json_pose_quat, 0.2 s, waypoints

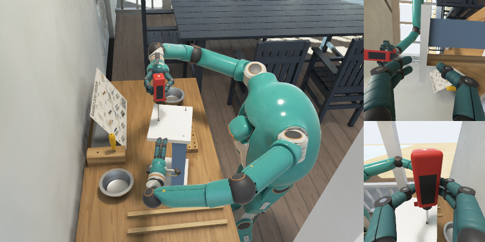R 506 -10 542, 1 99 -16, 100 0 3, 35, tips 0 -22 143, 12 29 147, -12 30 147. L 507 135 368, -22 -98 0, 0 0 -100, 49, tips 0 33 145, 12 -33 147, -12 -32 147. Base. Camera 566 958 1283, -11 -72 -68, -99 12 4
{"right": {"position": [0.506, -0.010, 0.542], "rotation": [0.450, -0.530, -0.545, -0.469], "gripper": 0.035, "thumb": [0.000, -0.022, 0.143], "index": [0.012, 0.029, 0.147], "middle": [-0.012, 0.030, 0.147]}, "left": {"position": [0.507, 0.135, 0.368], "rotation": [0.078, -0.078, -0.704, 0.702], "gripper": 0.049, "thumb": [0.000, 0.033, 0.145], "index": [0.012, -0.033, 0.147], "middle": [-0.012, -0.032, 0.147]}, "base": [0.000, 0.000, 0.000]}

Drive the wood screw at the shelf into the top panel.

{"right": {"position": [0.508, -0.009, 0.528], "rotation": [0.448, -0.538, -0.546, -0.460], "gripper": 0.020, "thumb": [0.000, 0.012, 0.126], "index": [0.012, -0.004, 0.134], "middle": [-0.012, -0.004, 0.134]}, "left": {"position": [0.508, 0.135, 0.368], "middle": [-0.012, -0.033, 0.147]}}
